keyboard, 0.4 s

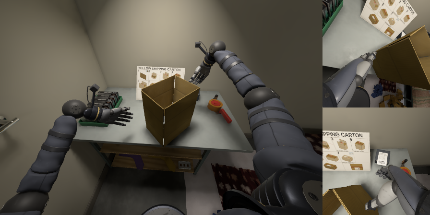R 203 335 646, -54 83 -17, 42 44 80, 90, tips 15 -6 124, 21 99 126, 4 99 125, -13 100 122, -28 99 105. L -146 393 350, 92 35 -20, 6 -61 -79, 30, tips 55 -104 74, 27 -144 97, 4 -153 102, -17 -145 97, -40 -121 88. Base. Head -19 41. Camera 1397, 0 66 75, 100 0 0

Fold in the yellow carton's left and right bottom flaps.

R> a7 r40 s10 k2 l9 x1 L> a14 r14 s6 i18 e19 j11 little 1 3 4
